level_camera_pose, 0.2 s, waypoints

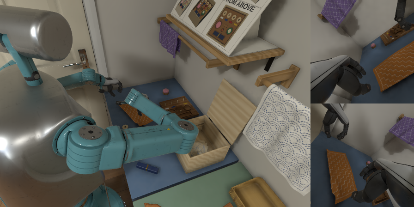R -60 697 732, 4 99 10, 27 -11 96, 50, tips 15 14 124, 21 79 125, 4 80 126. L -225 706 888, 12 98 13, -68 18 -71, 29, tips 15 -25 124, 21 -69 125, 4 -69 125. Base. Camera 807, 1 67 75, 100 -2 0
R485674433504599510527489596050t500500500i500500500m500500500 L444677472512598513432518429029t500500500i500500500m500500500 B500500500

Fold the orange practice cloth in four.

R489672435501600509516491598061t500493500i500507500m500507500 L443676476512598514435518427029
